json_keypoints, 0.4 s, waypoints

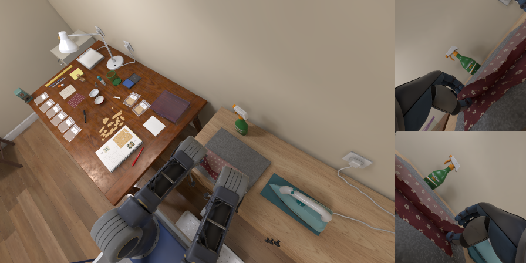R 625 1 43, 62 -4 -79, 79 -4 62, 29, tips 13 18 105, 18 60 106, 4 59 106, -10 60 102. L 634 229 41, 62 -4 -78, -78 5 -62, 20, tips 13 -25 103, 17 -57 104, 4 -58 104, -11 -55 102. Camera 447 -153 1091, 24 44 -87, 63 -75 -20
{"right": {"points": [550.6, 5.3, 137.0, 605.3, 1.7, 27.6, 643.7, -0.3, 57.7], "thumb": [13.3, 18.0, 104.7], "index": [17.9, 59.5, 105.6], "middle": [3.8, 59.3, 105.6], "ring": [-10.3, 60.4, 102.0]}, "left": {"points": [559.6, 233.1, 134.8, 618.4, 229.6, 28.4, 649.4, 227.6, 53.0], "thumb": [13.5, -25.0, 103.2], "index": [17.3, -56.5, 104.2], "middle": [3.5, -57.9, 104.2], "ring": [-10.6, -55.3, 102.0]}}

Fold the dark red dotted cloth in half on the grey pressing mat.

{"right": {"points": [551.4, 5.7, 138.0, 606.6, 2.0, 28.8, 644.1, 0.1, 58.4], "thumb": [13.1, 18.5, 104.4], "index": [17.9, 59.4, 105.6], "middle": [3.8, 59.4, 105.6], "ring": [-10.3, 60.4, 101.9]}, "left": {"points": [559.6, 233.2, 136.6, 618.4, 229.8, 30.2, 649.5, 227.8, 54.9], "thumb": [12.6, -23.5, 103.8], "index": [17.3, -56.5, 105.2], "middle": [3.5, -55.9, 104.7], "ring": [-10.6, -52.0, 102.0]}}
